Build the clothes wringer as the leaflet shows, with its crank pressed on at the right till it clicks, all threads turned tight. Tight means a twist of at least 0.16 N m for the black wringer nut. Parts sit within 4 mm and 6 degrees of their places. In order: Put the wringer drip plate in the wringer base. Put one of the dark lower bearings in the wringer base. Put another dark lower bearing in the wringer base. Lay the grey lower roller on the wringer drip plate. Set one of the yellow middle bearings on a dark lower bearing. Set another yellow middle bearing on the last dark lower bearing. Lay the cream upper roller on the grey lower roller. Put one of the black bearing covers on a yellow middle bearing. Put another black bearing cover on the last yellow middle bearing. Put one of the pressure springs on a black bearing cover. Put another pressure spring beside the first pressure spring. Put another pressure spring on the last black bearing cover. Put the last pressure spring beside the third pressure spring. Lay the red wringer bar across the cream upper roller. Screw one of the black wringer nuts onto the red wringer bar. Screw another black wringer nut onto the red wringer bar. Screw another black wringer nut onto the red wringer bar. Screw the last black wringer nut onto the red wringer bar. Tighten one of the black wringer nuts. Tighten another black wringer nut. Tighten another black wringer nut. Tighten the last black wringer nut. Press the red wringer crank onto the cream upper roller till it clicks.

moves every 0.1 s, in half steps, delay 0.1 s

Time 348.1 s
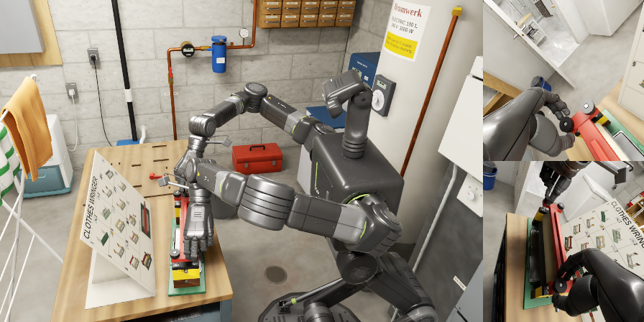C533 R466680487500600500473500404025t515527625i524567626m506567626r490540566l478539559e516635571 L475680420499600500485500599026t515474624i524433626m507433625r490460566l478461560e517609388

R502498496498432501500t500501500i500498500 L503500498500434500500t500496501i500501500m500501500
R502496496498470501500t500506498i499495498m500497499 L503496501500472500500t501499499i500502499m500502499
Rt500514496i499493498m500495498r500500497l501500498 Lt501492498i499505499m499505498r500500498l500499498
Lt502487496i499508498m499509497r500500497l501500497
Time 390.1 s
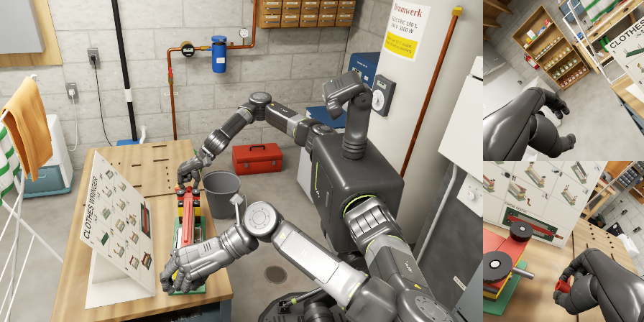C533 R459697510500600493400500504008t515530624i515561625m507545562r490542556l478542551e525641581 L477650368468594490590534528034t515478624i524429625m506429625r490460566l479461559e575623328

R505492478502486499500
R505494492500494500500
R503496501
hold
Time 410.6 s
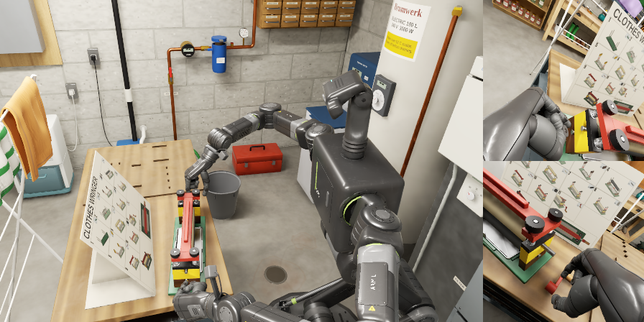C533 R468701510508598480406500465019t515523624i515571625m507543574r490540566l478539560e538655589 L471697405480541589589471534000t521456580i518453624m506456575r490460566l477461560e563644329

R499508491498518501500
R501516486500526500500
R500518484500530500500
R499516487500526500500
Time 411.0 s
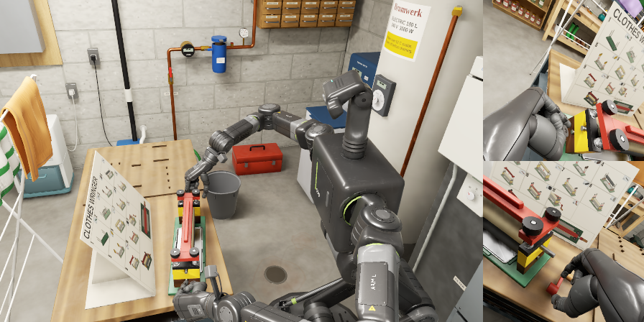C533 R467703508505598479403500475019t515523624i515571625m507543574r490540566l478539560e537656588 L472697405480541589589471534000t521456580i518453624m506456575r490460566l477461560e563644329

R499512491500520500500
R501520495500512500500
R502530499e498506497
R503536501
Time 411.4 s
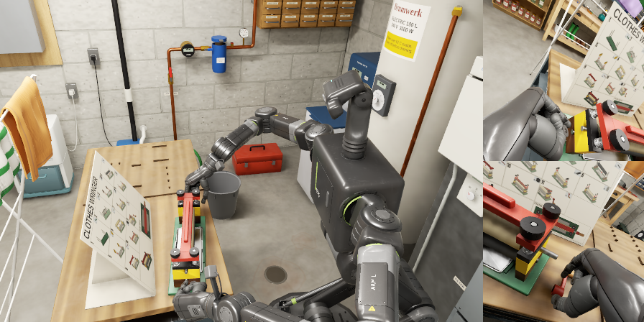C533 R467707506502598478400500490019t515523624i515571625m507543574r490540566l478539560e534659586 L471697405480541589589471534000t521456580i518453624m506456575r490460566l477461560e563644329

R501532502t500503500i500498500
R503522501t500505500i500495500
Rt500505500
R502500499t500505500i500495500
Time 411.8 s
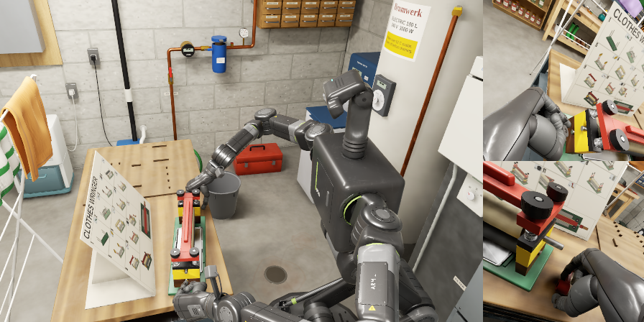C533 R467714506502598478400500490016t515525624i515570625m507543574r490540566l478539560e534660585 L471697405480541589589471534000t521456580i518453624m506456575r490460566l477461560e563644329

Rt500504500i500495500
Rt500504500i501495500
Rt500504500i501495500
Rt500504499i501496499
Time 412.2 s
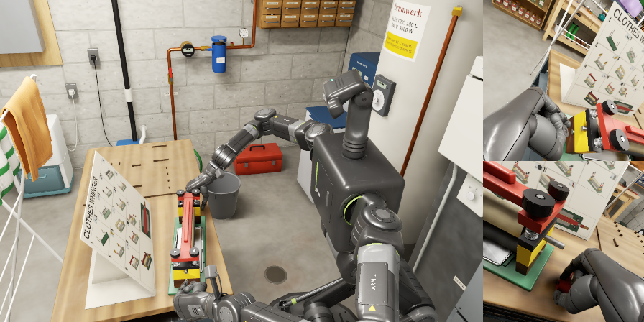C533 R467714506502598478400500490009t515530625i516564626m507543574r490540566l478539560e534660585 L471697405480541589589471534000t521456580i518453624m506456575r490460566l477461560e563644329

Rt500511496i501489496m500500498r500500498l501500498
Rt501517494i502483494m500500497r500500497
R500486500t502518494i503483494m500500497l501500497
R500464500i503483494m500500497r500500497l501500497
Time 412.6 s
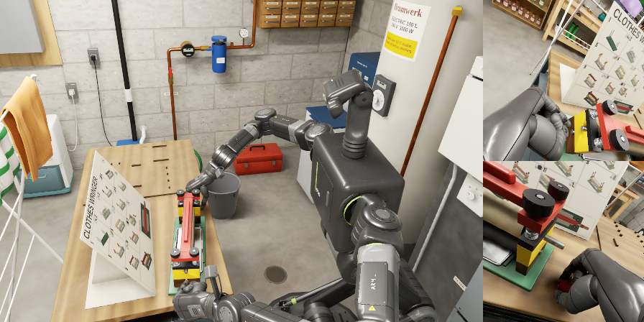C533 R467713506502598478400500490006t515532624i515563625m507544571r490540563l479539558e534660585 L471697405480541589589471534000t521456580i518453624m506456575r490460566l477461560e563644329

R492440498507500500500m500500497r500500497
R479424492520502502500m500500497r500500497l500500498
R474424488524502502500m500500497r500500497l500500498
R477438489522502501500
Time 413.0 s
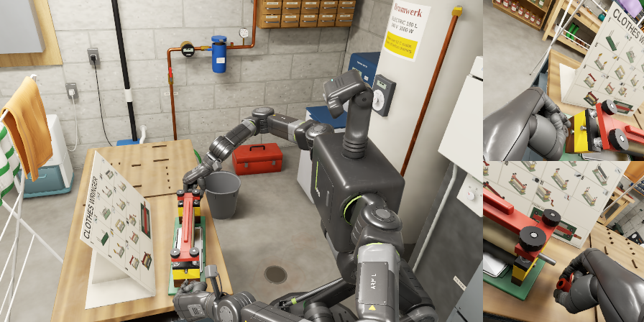C533 R463700505501599488400500491005t515533624i516562625m507544568r490540560l479539555e528657581 L472697405480541589589471534000t521456580i518453624m506456575r490460566l477461560e563644329

R485464495514502501500m500500497r500501497l500501498
R495482499
Rm500500497l500501498
hold
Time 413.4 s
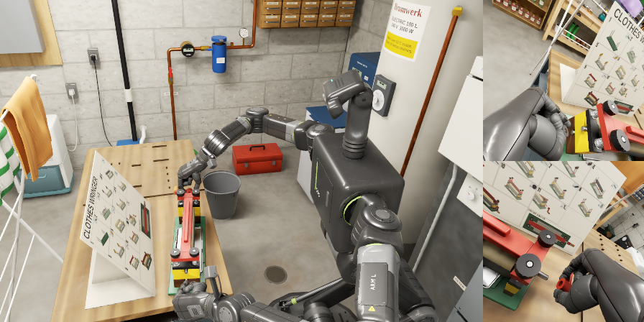C533 R461695505501600495400501492005t515533624i516562625m507544565r490541558l479540553e524655579 L471697405480541589589471534000t521456580i518453624m506456575r490460566l477461560e563644329

R502498499501500502500m500501498r499501499l500501499
R502498499
hold
Rr500502499
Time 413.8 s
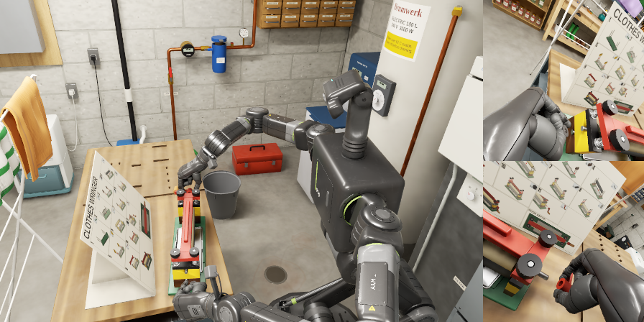C533 R461695504500600495400500492005t515533624i516562625m507545563r490542557l478541551e524655578 L471697405480541589589471534000t521456580i518453624m506456575r490460566l477461560e563644329

hold
R502498503
hold
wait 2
R502500496505500501500e490492492 L501498513
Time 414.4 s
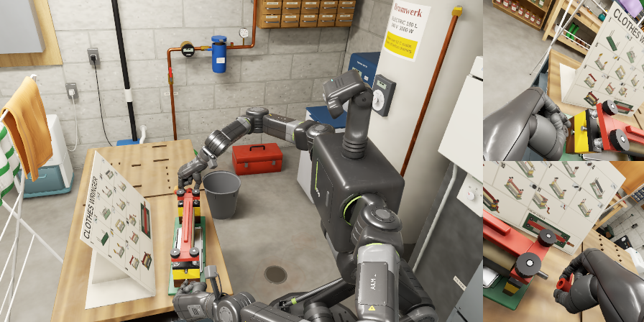C533 R461695505500600495400500492005t515533624i516562625m507545563r490543556l478541551e524655579 L471697405480541589589471534000t521456580i518453624m506456575r490460566l477461560e563644329

R502502492513500502500 L501498525
R502504487521500504500 L500500531
R502506485525500503500 L499498529499500503500
R503502486523500503500 L499498522
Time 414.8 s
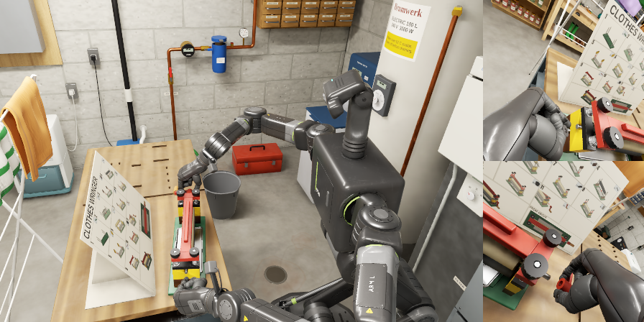C533 R461696504499600504400500492005t515533624i516562625m507545563r490543556l478541551e520654576 L471697409480542589589471534000t521456580i518453624m506456575r490460566l477461560e562647329

R504502491517502501500 L500498516
R502500496510502501500 L503496512
L503496512
hold
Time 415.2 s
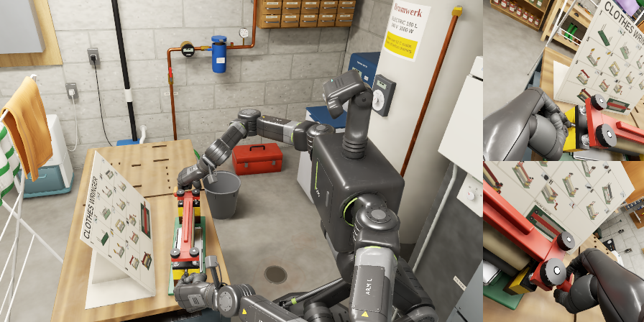C533 R461697502498599516400499493005t515533624i516562625m507545563r490543556l478541551e515654570 L471697412479542589590472534000t521456580i517453624m506456575r490460566l477461560e561650330

L501498506
Li500499500
hold
Rt503516495 Li499498501
